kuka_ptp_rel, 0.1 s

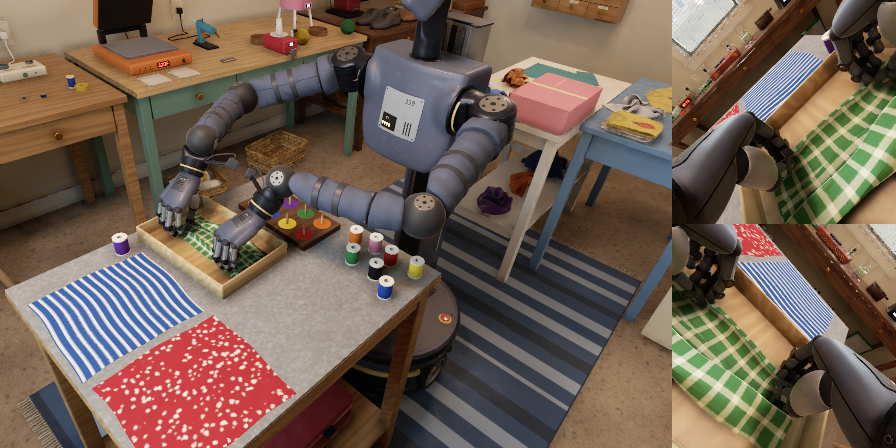R joints 64 44 -67 87 57 -58 24, 650 -209 797, 2 1 -100, 95 32 3, 2, tips 17 46 119, 20 60 123, 4 65 123, -13 65 122, -28 67 109. L joints 71 11 -82 81 30 -70 67, 643 -43 798, 15 -2 -99, -98 14 -15, 0, tips 16 -43 122, 21 -57 125, 4 -55 124, -13 -52 122, -28 -54 110. Torso joints 573. Base. Camera 1101 669 1525, -61 -53 -59, -69 72 7

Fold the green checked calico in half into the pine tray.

R: PTP_REL {A1 -0.24, A2 0.25, A3 0.02, A4 0.43, A5 -0.35, A6 0.36, A7 0.21}
R: GRIP(15.4)
R: SET_thumb({thumb_x -1.0, thumb_y -8.8, thumb_z 3.4})
R: SET_index({index_x 0.3, index_y 3.3, index_z 1.7})
R: SET_middle({middle_x 0.0, middle_y 0.7, middle_z 1.5})
